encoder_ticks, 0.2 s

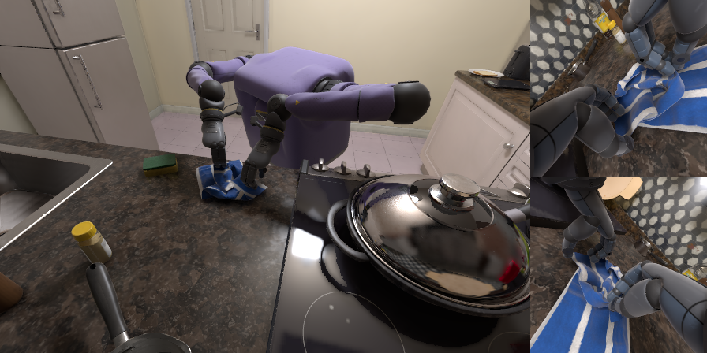R joints 109 -12 -87 65 -101 54 -155, 537 223 33, 5 9 -99, 53 84 10, 0, tips 17 35 106, 26 43 107, 7 43 107. L joints -29 114 46 134 67 -78 91, 482 325 12, 0 1 -100, -92 -40 0, 37, tips 16 -14 105, 26 -66 107, 7 -66 107. Torso joints 214. Camera 784 766 430, -48 -63 -61, -80 60 1
3292,1908,1059,2792,897,2665,283,0,17,35,106,26,43,107,7,43,107,1723,3350,2570,3576,2806,1165,3086,37,16,-14,105,26,-66,107,7,-66,107,214

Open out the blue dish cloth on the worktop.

3292,1909,1058,2792,897,2664,284,0,22,69,87,26,21,91,7,30,99,1702,3355,2557,3580,2779,1175,3112,37,16,-14,105,26,-67,107,7,-66,106,214
